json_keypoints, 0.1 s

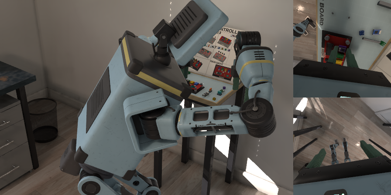R 411 -132 1102, 0 0 -100, 0 -100 0, 110. L 348 534 859, 0 -1 -100, 71 71 -1, 27. Base. Camera -87 -1296 1757, 11 87 -48, 99 -12 0
{"right": {"points": [411.4, -132.2, 1222.1, 411.4, -67.2, 1102.1, 411.3, -197.2, 1102.1]}, "left": {"points": [348.2, 534.5, 979.3, 364.5, 550.3, 859.2, 331.5, 517.2, 859.4]}, "base": [0.0, 0.0, 0.000]}

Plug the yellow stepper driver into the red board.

{"right": {"points": [411.3, -132.3, 1222.0, 411.3, -67.3, 1102.0, 411.2, -197.3, 1102.0]}, "left": {"points": [348.1, 534.4, 981.9, 367.2, 553.2, 861.8, 328.6, 514.4, 862.1]}, "base": [-0.1, 0.0, 0.000]}
